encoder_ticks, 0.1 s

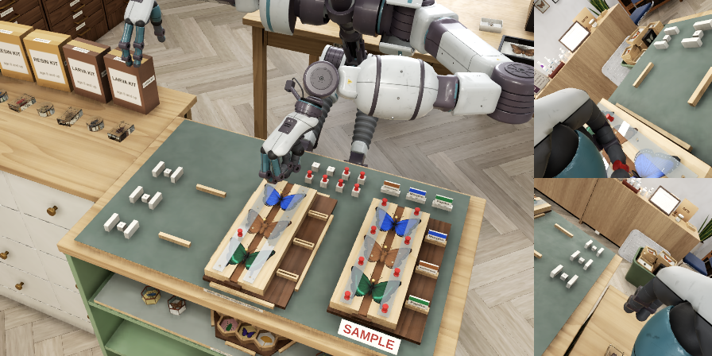R joints 36 86 35 130 86 -91 38, 540 -428 233, 0 0 -100, 100 0 0, 119, tips 21 -14 152, 30 130 154, 6 130 155. L joints 132 42 -88 116 58 -74 52, 762 56 95, 14 12 -98, -91 40 -8, 0, tips 24 -44 133, 27 -70 135, 9 -56 78. Torso joints 275. Base. Camera 1681 392 988, -69 -28 -67, -38 93 0
2460,3027,2450,3527,3030,1017,2475,119,21,-14,152,30,130,154,6,130,155,3550,2530,1044,3365,2709,1210,2634,0,24,-44,133,27,-70,135,9,-56,78,275,0,0,2048

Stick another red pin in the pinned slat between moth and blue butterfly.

2460,3026,2451,3527,3031,1016,2475,119,21,-14,152,30,130,154,6,130,155,3535,2474,1046,3286,2684,1211,2641,0,25,-49,131,28,-65,133,9,-56,78,275,0,0,2048
